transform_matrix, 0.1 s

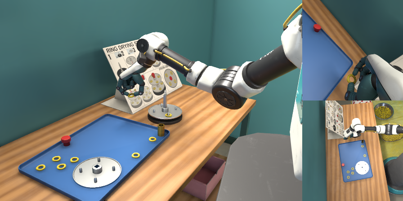R 567 -455 117, -7 0 -100, 99 8 -7, 10, tips 18 29 107, 18 64 108, 6 44 65, -10 42 57, -22 41 52. Base. Camera 137 380 502, 36 -85 -39, -92 -39 0
matrix: -0.085 0.994 -0.067 0.567 0.996 0.085 -0.001 -0.455 0.005 -0.067 -0.998 0.117; gripper: 0.010; thumb: 0.018 0.029 0.107; index: 0.018 0.064 0.108; middle: 0.006 0.044 0.065; ring: -0.010 0.042 0.057; little: -0.022 0.041 0.052
base: 0.000 0.000 0.000

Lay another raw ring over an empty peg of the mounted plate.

matrix: -0.097 0.994 -0.055 0.545 0.995 0.097 0.002 -0.510 0.008 -0.055 -0.998 0.121; gripper: 0.000; thumb: 0.018 0.032 0.105; index: 0.018 0.060 0.106; ring: -0.011 0.042 0.057; little: -0.021 0.041 0.053
